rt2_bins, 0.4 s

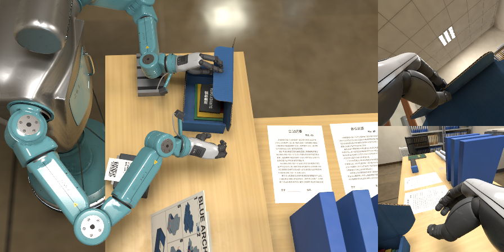R 584 -128 193, 32 63 -71, 89 -46 -1, 30, tips 15 24 124, 21 69 125, 4 70 125. L 573 107 223, 93 4 -37, -37 -2 -93, 3, tips 15 -38 124, 20 -55 127, 5 -56 126. Base. Camera 476 -663 1453, 2 41 -91, 99 10 6

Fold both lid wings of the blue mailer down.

0 128 128 128 128 128 128 174 128 128 128 128 128 128 128 128 128 128 128 128 128 128 128 161 128 141 129 128 111 125 128 116 128 128 128 128
